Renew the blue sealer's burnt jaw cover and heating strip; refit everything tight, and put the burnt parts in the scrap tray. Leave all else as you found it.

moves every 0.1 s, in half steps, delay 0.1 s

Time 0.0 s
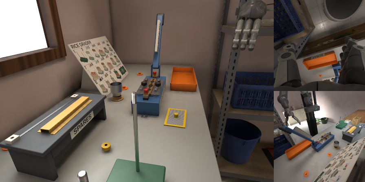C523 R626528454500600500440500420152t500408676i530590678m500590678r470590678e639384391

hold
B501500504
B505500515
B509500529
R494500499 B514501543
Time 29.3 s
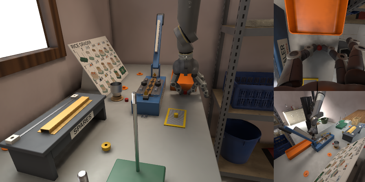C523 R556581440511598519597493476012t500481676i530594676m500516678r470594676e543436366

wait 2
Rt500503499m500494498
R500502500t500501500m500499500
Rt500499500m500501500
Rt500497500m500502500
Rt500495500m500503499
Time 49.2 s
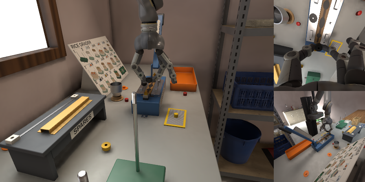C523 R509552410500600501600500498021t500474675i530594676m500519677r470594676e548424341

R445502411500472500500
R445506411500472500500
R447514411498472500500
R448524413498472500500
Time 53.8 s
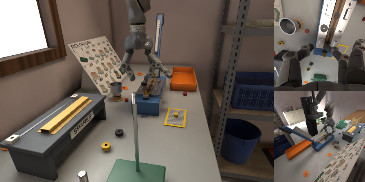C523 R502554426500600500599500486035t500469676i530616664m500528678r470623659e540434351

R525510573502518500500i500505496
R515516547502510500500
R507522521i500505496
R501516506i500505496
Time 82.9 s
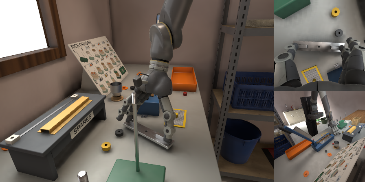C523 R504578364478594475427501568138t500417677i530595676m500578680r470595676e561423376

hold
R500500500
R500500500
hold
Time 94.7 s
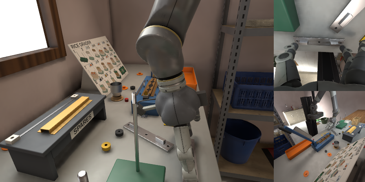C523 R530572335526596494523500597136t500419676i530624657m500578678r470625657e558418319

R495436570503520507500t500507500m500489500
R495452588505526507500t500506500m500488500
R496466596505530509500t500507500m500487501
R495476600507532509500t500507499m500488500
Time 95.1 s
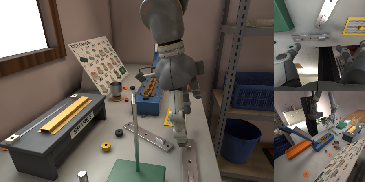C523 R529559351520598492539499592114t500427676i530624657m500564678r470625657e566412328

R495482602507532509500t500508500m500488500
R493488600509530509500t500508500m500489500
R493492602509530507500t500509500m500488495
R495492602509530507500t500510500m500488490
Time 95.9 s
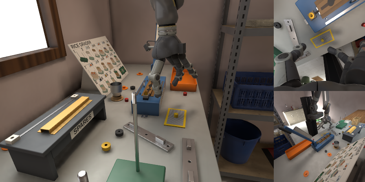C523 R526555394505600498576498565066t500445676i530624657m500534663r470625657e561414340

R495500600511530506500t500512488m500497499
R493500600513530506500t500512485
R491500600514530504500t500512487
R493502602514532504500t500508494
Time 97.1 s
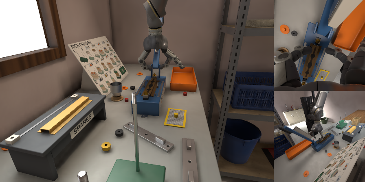C523 R521558461505598520600495502038t500467658i530625656m500529660r470625656e538441365

R497512504
R500504500
hold
Rr500501499
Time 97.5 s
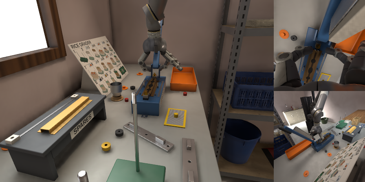C523 R521560462505598520600495502037t500468658i530625657m500529660r470624658e538442366

hold
hold
hold
R500514500t500509500m500492500
R500528500t500512500m500488500
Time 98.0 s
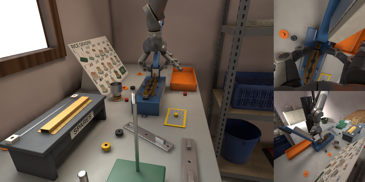C523 R521561462505598520600495502034t500470658i530625657m500527660r470623658e537443366

R500528500502500500500t500512500m500488500
R500518500t500509500m500493500
R500510498t500507500m500495500
Rt500496499i500499501m500498499r500501499
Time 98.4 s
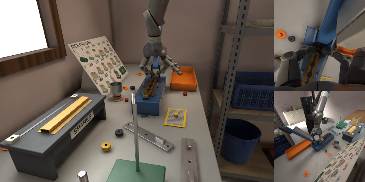C523 R520566462504598521600495502011t500481659i530625657m500516660r470623658e536445366

Rt500496498i500496504m500496498r500498501
Rt500496498i500493506m500497498r500494505
Rt500502499i500491507m500494498r500493506
Ri500492506r500495504
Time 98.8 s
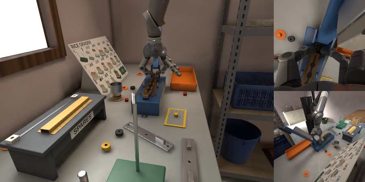C523 R521566462504598521600495502010t500478657i530617664m500512658r470615665e536445367

Rt500506501i500508493m500501502r500509492
Rt500501500m500501501
Rt500502499i500511491m500497499r500507494
Ri500500499m500495497r500499500
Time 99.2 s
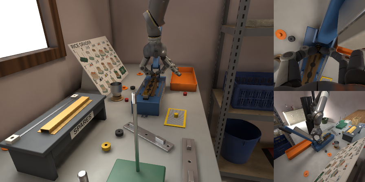C523 R521566462504598521600495502008t500481657i530620661m500512660r470619662e536445366

Rt500502499i500495504m500494497r500496503
Rt500503499i500495504r500495504
Ri500497502m500495498r500498501
Rr500499500
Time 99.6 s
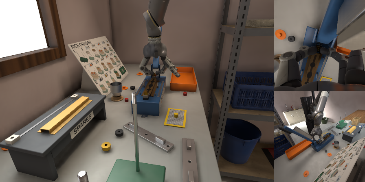C523 R521566462504598521600495502008t500481657i530612668m500512659r470612668e536445367

Ri500499500
hold
hold
R500490500
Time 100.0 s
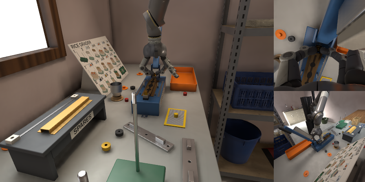C523 R521566462504598521600495502008t500481657i530605672m500512660r470606672e536445367

R500480500
R502470498
R507464495500500498500
R521468479
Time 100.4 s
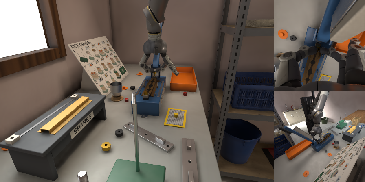C523 R521560462505598521600495502007t500481658i530605672m500511660r470605672e538441364

R538480463499500496500
R549488455
R552496449501500496500
R552498449501502496500
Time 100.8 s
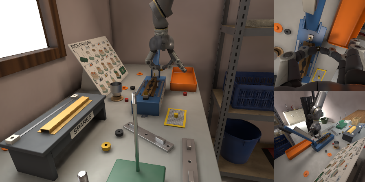C523 R531557452507597521600493502007t500481658i530605672m500511660r470605672e542434357

R552500449499502496500
R552504449499500496500
R552512451499500494500
R550522453
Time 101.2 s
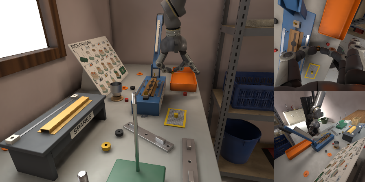C523 R542557442509597521600490501007t500481658i530605672m500511660r470605672e545428352

R545534456501502496500
R540548466501502494500
R530560472
R519568479499500496500
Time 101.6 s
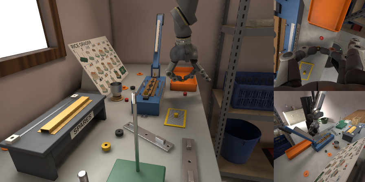C523 R552568433513597522599487500007t500481658i530605672m500511660r470605672e545429351

R514568486
R507564493500502498500
R503556496
R500538498
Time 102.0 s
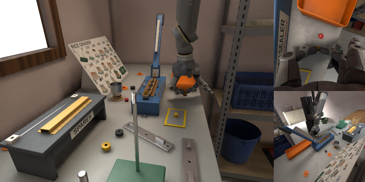C523 R554582431515597521599485499007t500481658i530605672m500511660r470605672e539436357

R500520500
R500508500
hold
Ri500506496m500494496r500505496
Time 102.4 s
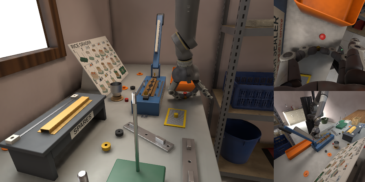C523 R554585431515597521599485500007t500481658i530605672m500511660r470605672e539438359

hold
Rt500502499i500504497m500496497r500505497
Rt500501500i500501500m500499500r500502499
Rt500499500i500498501m500501501r500501500
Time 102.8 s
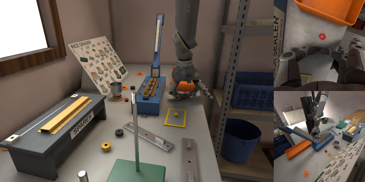C523 R554585431515597521599485500007t500480658i530606672m500511659r470607671e539438359

Rt500498500m500503501
Rt500496500i500498501m500504500
Rt500491500i500507496m500512500r500507495
Rt500488501i500514490m500515500r500513491
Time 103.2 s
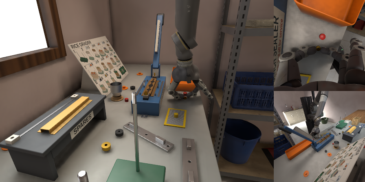C523 R554585431515597521599485500016t500477658i530606672m500516660r470607671e539438359

Rt500492500m500513500r500513490
Ri500511491r500511491
Ri500508493
Ri500506495r500504497
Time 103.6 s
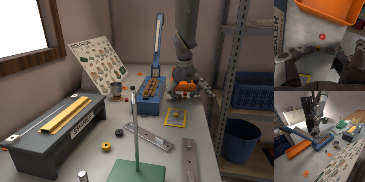C523 R554585431515597521599485500036t500469658i530620660m500529660r470617663e539438359

hold
Ri500502498r500505496
R500498500r500505495
Rr500504496
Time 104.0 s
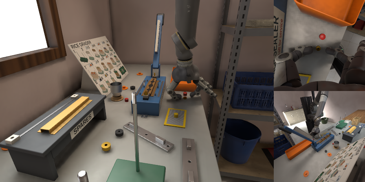C523 R554585431515597521599485500037t500469658i530624657m500529660r470621660e539438359

R500494500r500504496
R500486500r500503497
R500470498
R498452498498500500500
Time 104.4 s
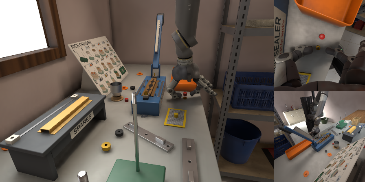C523 R554582431515597521599485499037t500469658i530625657m500529660r470620661e540436357

R491430495496498501500r500503497
R481414489493498503500r500503497e537450455
R463412480493500505500r500503497e538452451
R444422469491500507500r500507494
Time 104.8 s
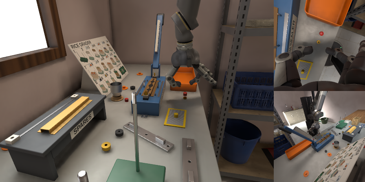C523 R549564428512598518599488501037t500469658i530625657m500529660r470618663e547426347

R425444458489500506500
R416464453487500506500r500508493
R410482450489498506500r500503497
R407494448489498508500
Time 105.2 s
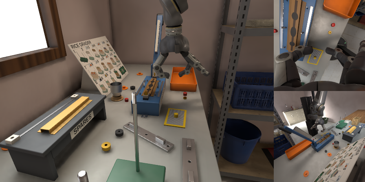C523 R532555418507599510600493502037t500469658i530625657m500529660r470625657e550422339

R407502446489500508500
R411506448489500506500
R420510454491498507500
R435514462493498505500
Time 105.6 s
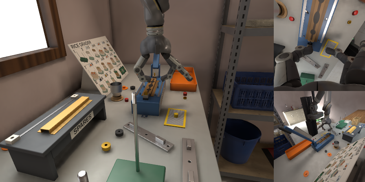C523 R512556406502600502600498503037t500469658i530625657m500529660r470625657e546426335

R461518478495500503500
R485522492
R498516498
R500504500
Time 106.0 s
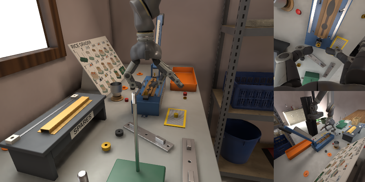C523 R507560403501600500600499503037t500469658i530625657m500529660r470625657e544429335

hold
hold
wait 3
R500514500t500509500m500492500
R500528502t500512500m500488500
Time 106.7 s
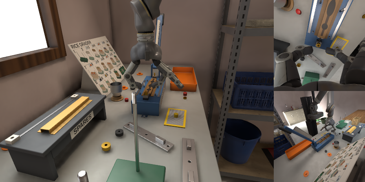C523 R507560403500600500600500503037t500469658i530625657m500529660r470625657e543429336

R500530502t500511500m500488500
R500520500t500509500m500490500
R502508500500500502500t500507500m500495500
R502502500t500496499m500499499
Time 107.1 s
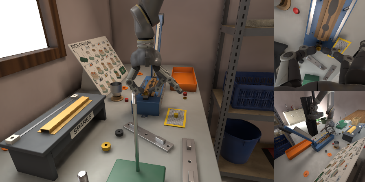C523 R507566403500600500600500503011t500481658i530625657m500515660r470625657e541431337

Rt500497498i500496504m500497498r500496504
Rt500498498i500493506m500496498r500493506
Rt500502499i500493506m500494499r500493506
Ri500492506m500496499r500492506
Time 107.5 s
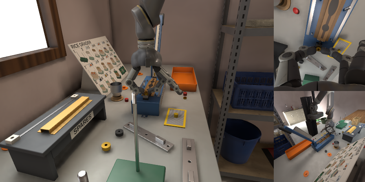C523 R507566403500600500600500503010t500479657i530620661m500512658r470620661e541431337

Rt500505501i500506495m500502502r500506495
Rt500502500i500506495m500499500r500506495
Rt500503499i500499500m500497498r500499500
Rt500501499i500492506m500495498r500494505
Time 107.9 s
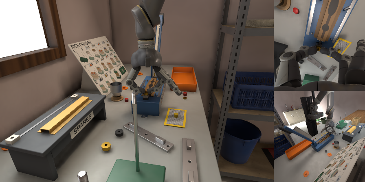C523 R507566403500600500600500503008t500481658i530622659m500512660r470622659e541431337

R500500500t500503499m500494498r500492506
R500492500i500492506r500492506
R500482500i500492505r500492506
R500470500i500492505m500495497r500492505
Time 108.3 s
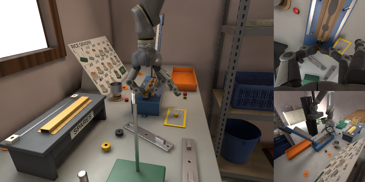C523 R507565403500600500600500503007t500481658i530612667m500511660r470613667e542430337

R506464503i500492505r500494504
R523472510500498498500i500493504
R542480516500496498500i500494503r500496502
R555488522500494498500
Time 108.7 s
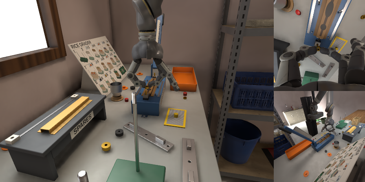C523 R510558404500600500600500504007t500481658i530603672m500511660r470606671e546426337

R563492526499492496500
R565498526499492496500i500499501r500497501
R563500526501490496500
R565500526501490496500
